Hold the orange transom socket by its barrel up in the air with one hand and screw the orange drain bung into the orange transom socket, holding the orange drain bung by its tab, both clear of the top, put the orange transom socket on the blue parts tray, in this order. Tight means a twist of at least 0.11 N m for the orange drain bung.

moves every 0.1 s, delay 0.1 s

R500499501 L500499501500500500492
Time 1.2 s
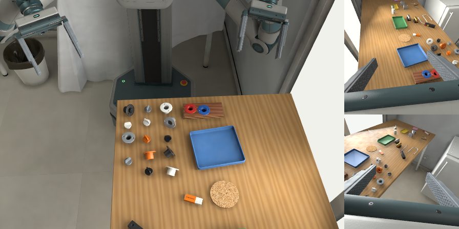C554 R416682428547549427416500446128e333709507 L577695455482555419402483511128e605739525

L506502497e506499510
L516506491501500500485e516495525
L523514480505500500500e529484535
L525521467510499499492e539466533
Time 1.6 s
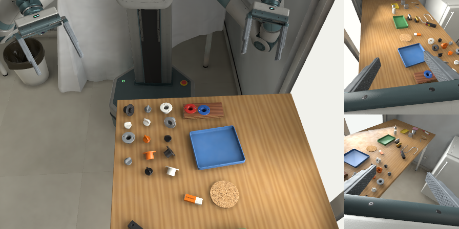C554 R416682428547549427416500446128e333709507 L581697451481557420402483510111e610737531

L512527458515498499500e537454512
L493529456519498499500e524453481
L475527458520498498492e505462453
R498500501 L463524462520498498500e488472436
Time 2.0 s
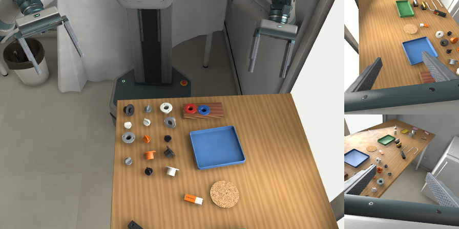C554 R416682428547549427416500446128e333709507 L583705439483570430402483506095e619725532

R501498503 L500501501501500500500
L500501500501500500500
R500500501
hold
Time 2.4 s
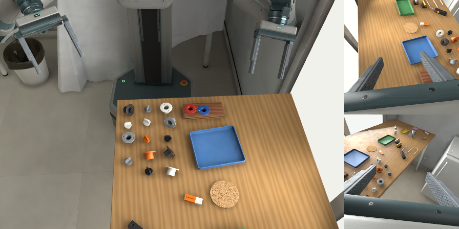C554 R416682429547549427416500446128e333709507 L583705439483570431402483506095e619724532

hold
L489511487500500500494e503495501
L478523472500500500488e498499493
L466533459e487507478
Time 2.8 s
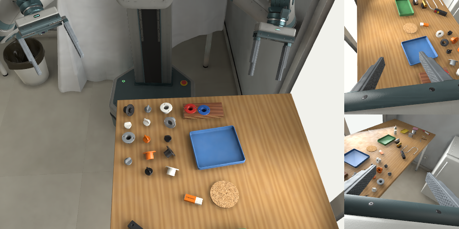C554 R416682429547549427416500446128e333709507 L580709435483570431402483506083e620723531

L459534454500500500494e474517464
L450531455503500500500e465518451
L444527458506499500494e458513442
L439523462512499499500e456499432
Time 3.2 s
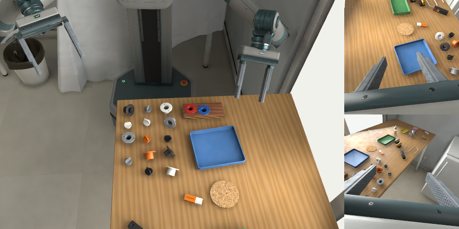C554 R416682428547549427416500446128e333709507 L564721419484573434402482505071e609728516

L436521464517498498494e460480429
L435518467520498498500e464464429
R500499501 L435516470521498497494e466452432
L434514472521498497500e461449435
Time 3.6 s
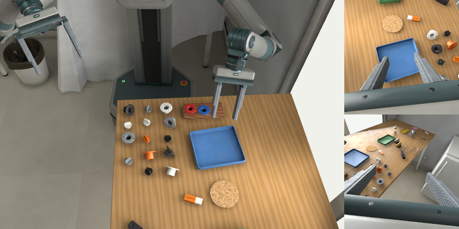C554 R416682428547549427416500446128e333709507 L544727408486585449401484500059e599723498

L434513474521497497494e452450438
L433512475521497497500e443450442
L433511476520496497494e434454447
L434510478520497497500e425460454
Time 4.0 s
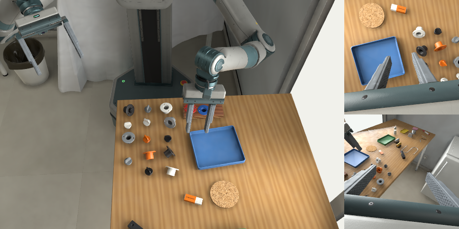C554 R416682428547549427416500446128e333709507 L521733399492596472401489493047e583706476

L436511480519497497495e419461460
L442511483517497498500e419465468
L449511485514497498500e421471477
L455512487511498498500e420479484
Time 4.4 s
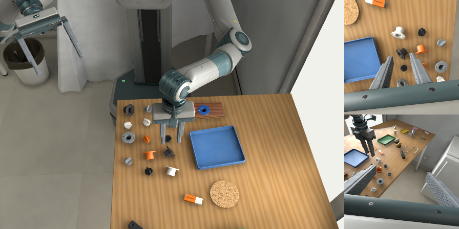C554 R416682428547549427416500446128e333709507 L497738391497600497401496487042e549689460

L459518489509499498500
L463524490506499499500
L474528494503499499500
L485526497
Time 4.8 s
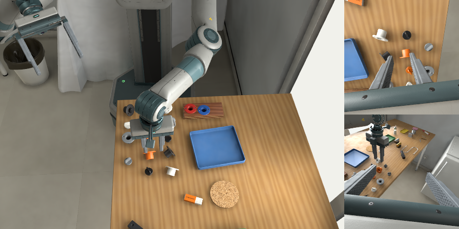C554 R415682428547549427416500446128e333709507 L484746387499600507401500485042e525685458

L495518500
L500509502
L501502502
hold
